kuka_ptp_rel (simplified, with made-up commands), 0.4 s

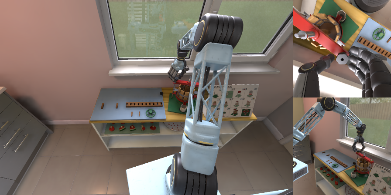R joints 29 38 8 84 -6 58 -118, 749 -306 283, 0 0 -100, -15 99 0, 46, tips 0 -36 176, 30 33 178, 0 33 178, -30 33 178. Torso joints 506. Camera 17 180 918, 66 -19 -72, -28 -96 0

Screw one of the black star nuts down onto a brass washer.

PTP_REL {A1 -0.32, A2 -0.01, A3 -0.32, A4 0.02, A5 0.22, A6 -0.03, A7 1.34}
GRIP(31.8)
SET_thumb({thumb_x 0.0, thumb_y 8.2, thumb_z 0.0})
SET_index({index_x 0.0, index_y -7.3, index_z 0.0})
SET_middle({middle_x 0.0, middle_y -7.9, middle_z 0.1})
SET_ring({ring_x 0.0, ring_y -6.9, ring_z -0.1})
